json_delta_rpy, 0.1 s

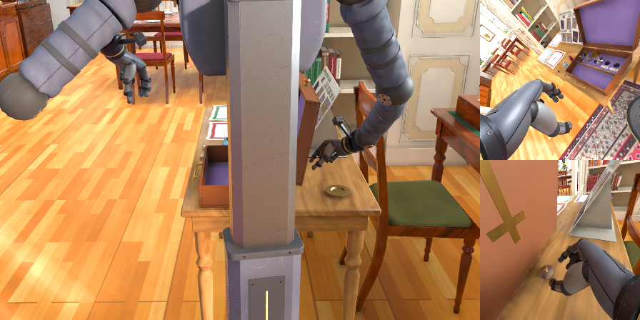R 489 -293 65, 9 67 -73, 99 -11 2, 25, tips 15 19 124, 15 75 126, 6 43 74, -10 40 66, -21 39 59. L 331 268 377, 0 0 -100, -86 51 0, 52, tips 15 -13 125, 23 -81 126, 6 -80 125, -10 -40 66, -22 -39 59. Base. Camera -1038 172 742, 91 -13 -39, -14 -99 -2

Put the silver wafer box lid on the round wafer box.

{"right": {"position": {"x": 2.1, "y": 4.2, "z": -2.4}, "grip": 0.19, "thumb": {"thumb_x": -0.5, "thumb_y": -1.1, "thumb_z": 0.5}, "middle": {"middle_x": -0.5, "middle_y": 0.0, "middle_z": 1.3}, "ring": {"ring_x": 0.0, "ring_y": 0.0, "ring_z": 1.0}}}
